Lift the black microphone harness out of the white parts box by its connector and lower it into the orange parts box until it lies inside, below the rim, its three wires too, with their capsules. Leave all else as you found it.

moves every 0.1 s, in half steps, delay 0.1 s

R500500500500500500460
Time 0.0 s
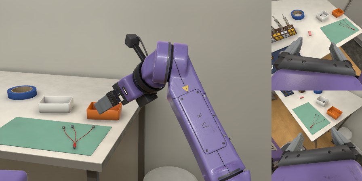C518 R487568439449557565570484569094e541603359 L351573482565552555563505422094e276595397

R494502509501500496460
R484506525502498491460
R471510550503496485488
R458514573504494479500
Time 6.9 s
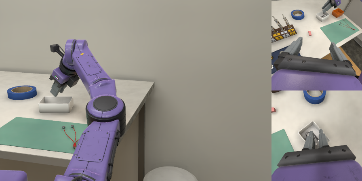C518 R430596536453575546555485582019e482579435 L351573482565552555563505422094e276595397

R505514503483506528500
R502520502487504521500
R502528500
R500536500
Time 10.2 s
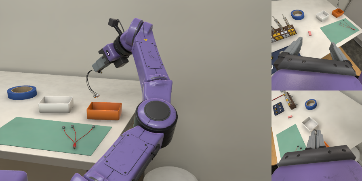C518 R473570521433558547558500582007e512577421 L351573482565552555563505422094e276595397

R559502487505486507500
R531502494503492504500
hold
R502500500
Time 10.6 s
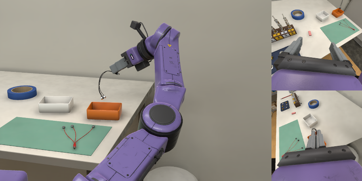C518 R483570519427553543551500586007e512578421 L351573482565552555563505422094e276595397

hold
hold
hold
hold
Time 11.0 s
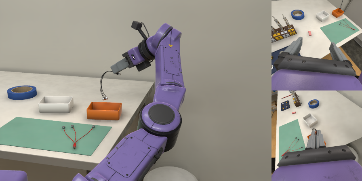C518 R483570519427553543551500586007e512578421 L351573482565552555563505422094e276595397

hold
hold
hold
hold
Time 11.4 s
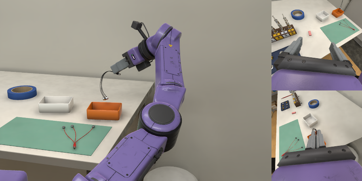C518 R483570519427553543551500586007e512578421 L351573482565552555563505422094e276595397

R499518492496500491500
R497538484491500481500
R496560476485500472500
R494570477482500471500
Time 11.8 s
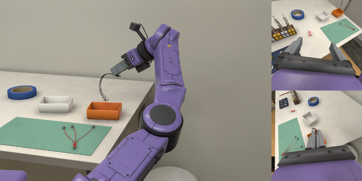C518 R482574518431559541551499586007e514578419 L351573482565552555563505422094e276595397

R490574488485500476500
R487572504489500484500
R483570519
R480568526
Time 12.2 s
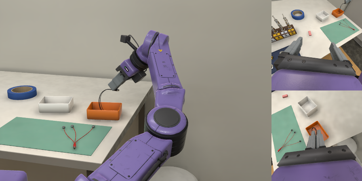C518 R481587516440571536551500586007e515580419 L351573482565552555563505422094e276595397

R480566526
R481560520
R486556513
R489550506
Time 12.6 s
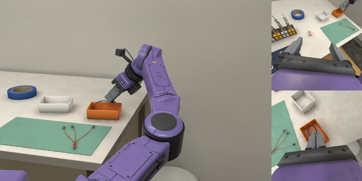C518 R477599520440572535551500586007e515585421 L351573482565552555563505422094e276595397

R494542501
R498534498
R500522498
R500510500
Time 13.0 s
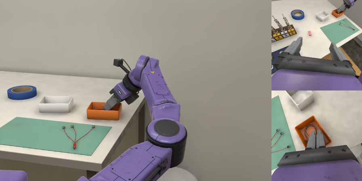C518 R476606521440572535551500586007e517588421 L351573482565552555563505422094e276595397

hold
hold
hold
hold
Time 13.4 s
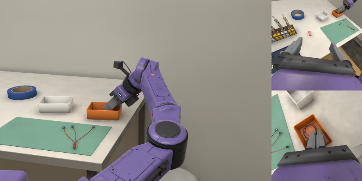C518 R476607521440572535551500586007e517588421 L351573482565552555563505422094e276595397

hold
R500502500500500500510
R500502500500500500508
hold
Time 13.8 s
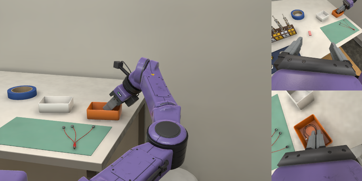C518 R476607521440572535551500586017e517589421 L351573482565552555563505422094e276595397

hold
R500496500
R500482500
R500464500
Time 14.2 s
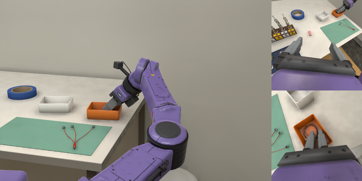C518 R476607521440572535551500586015e516588421 L351573482565552555563505422094e276595397

R503444493
R510430486
R524426463
R540428442
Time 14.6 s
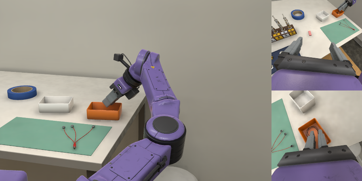C518 R477597519440572535551500586015e516583420 L351573482565552555563505422094e276595397

R548434428
R546440431
R537454445
R525468461
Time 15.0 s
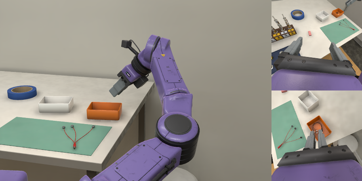C518 R485585508440572536551500586015e523580411 L351573482565552555563505422094e276595397

R514482479
hold
hold
hold
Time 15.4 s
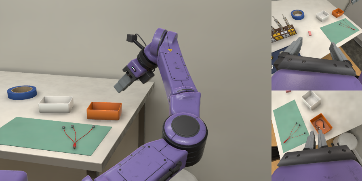C518 R487582504440572535551500586015e524580409 L351573482565552555563505422094e276595397

hold
hold
hold
hold
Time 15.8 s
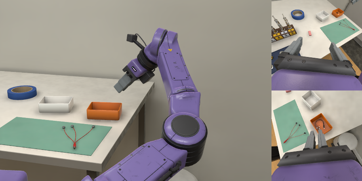C518 R487582504440572535551500586015e524579409 L351573482565552555563505422094e276595397

hold
hold
hold
hold
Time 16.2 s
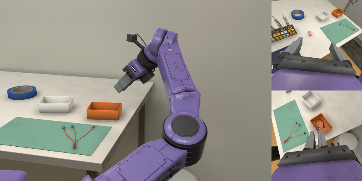C518 R487582504440572535551500586015e524579409 L351573482565552555563505422094e276595397

hold
hold
hold
hold
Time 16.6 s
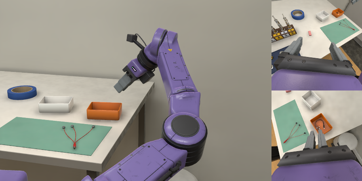C518 R487582504440572535551500586015e524579409 L351573482565552555563505422094e276595397

done
